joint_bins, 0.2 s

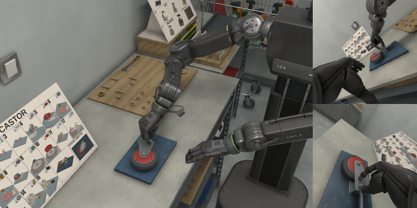R joints 31 59 -35 98 36 -69 52, 553 -395 71, 0 0 -100, 92 -39 0, 0, tips 2 30 105, 24 49 105, 6 38 58, -9 34 52, -18 34 46. L joints 85 3 -106 64 102 -19 -11, 588 -168 117, 12 -27 -96, -41 87 -29, 81, tips 13 10 103, 18 -89 104, 3 -90 105, -11 -90 102, -24 -88 86. Torso joints 770. Base. Camera 1316 100 938, -68 -41 -61, -52 85 0

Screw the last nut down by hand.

128 128 128 128 128 128 128 1 135 135 126 124 120 125 128 128 128 128 128 128 128 128 128 128 128 128 128 128 128 128 255 128 128 128 128 128 128 128 128 128 128 128 128 128 128 128 128 128 128 128
